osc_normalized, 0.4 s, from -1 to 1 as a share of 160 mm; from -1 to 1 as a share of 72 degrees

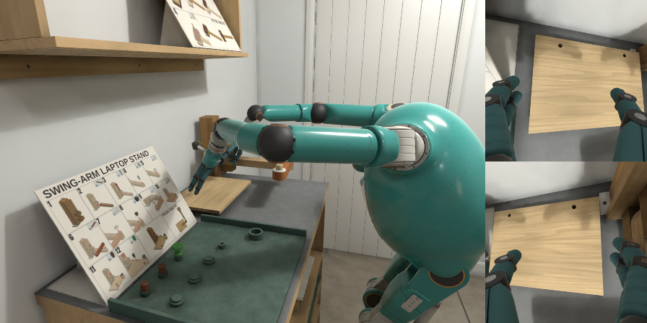R 692 34 129, 46 27 -84, 15 -96 -23, 125, tips 0 -72 145, 12 71 146, -12 70 147. L 669 244 128, 52 -16 -84, 8 -97 23, 125, tips 0 72 146, 12 -71 147, -12 -70 146. Base. Camera 39 1124 510, 45 -85 -29, -89 -46 -3

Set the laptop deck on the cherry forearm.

[0.063, 0.002, -0.230, 0.001, -0.001, -0.014, -0.99, 0.000, 0.000, 0.000, 0.000, 0.000, 0.000, 0.000, 0.000, 0.000, 0.069, -0.005, -0.243, 0.000, 0.000, 0.000, -0.98, 0.000, 0.000, 0.000, 0.000, 0.000, 0.000, 0.000, 0.000, 0.000, 0.000, 0.000, 0.000]
